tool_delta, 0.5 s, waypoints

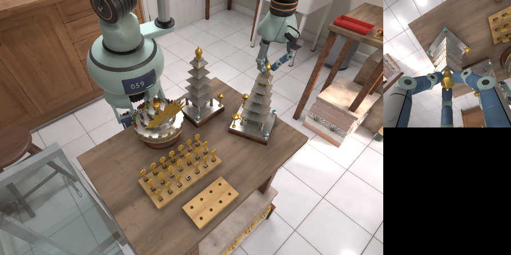R 204 394 565, 0 100 1, -96 0 29, 18, tips 0 -16 146, 15 9 146, -15 9 146. Base. Camera 655, -2 76 65, 100 3 0

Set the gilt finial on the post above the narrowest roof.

R500500500500500456508t500495500i503502500m497502500
